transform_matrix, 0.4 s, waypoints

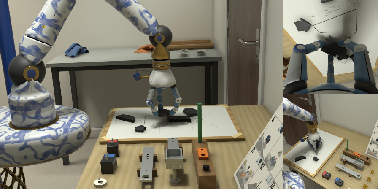R 479 80 48, -1 1 -100, 75 66 0, 44, tips 0 -29 146, 27 15 146, -27 15 146. Base. Camera 495 -1090 454, -7 96 -28, 100 6 -5
matrix: -0.664 0.747 -0.012 0.479 0.747 0.664 0.010 0.080 0.015 -0.002 -1.000 0.048; gripper: 0.044; thumb: 0.000 -0.029 0.146; index: 0.027 0.015 0.146; middle: -0.027 0.015 0.146
base: 0.000 0.000 0.000

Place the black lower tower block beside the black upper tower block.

matrix: -0.145 0.989 -0.010 0.467 0.989 0.145 0.009 0.103 0.010 -0.009 -1.000 0.041; gripper: 0.030; thumb: 0.000 -0.022 0.144; index: 0.015 0.009 0.142; middle: -0.016 0.011 0.143
